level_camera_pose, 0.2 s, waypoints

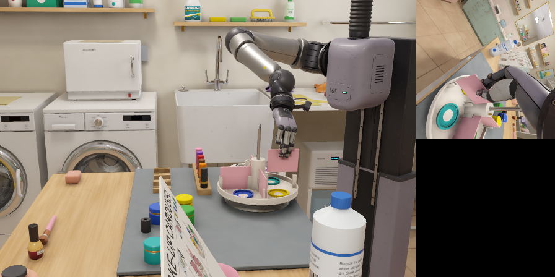R 197 345 1160, -16 98 -9, 11 -8 -99, 0, tips 12 33 105, 20 45 106, 5 45 105, -8 35 49. Base. Camera 486, 0 26 97, 100 -1 0
R549586540484598491511492401000t500500500i500500500m500500500r500500500 B500500500

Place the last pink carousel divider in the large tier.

R549588540485598489512491401000t501508497i499497499m500497498
